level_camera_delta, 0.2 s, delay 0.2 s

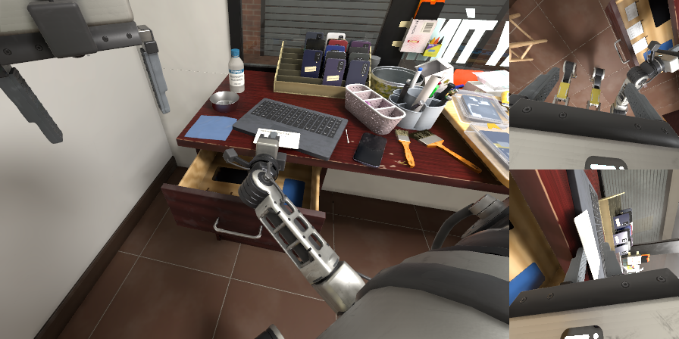R 50 372 497, 22 16 96, 4 -99 15, 28. L -172 139 239, 0 100 0, 85 0 53, 110. Camera 580, 0 69 72, 100 0 0

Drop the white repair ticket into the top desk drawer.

R501500508500500500500
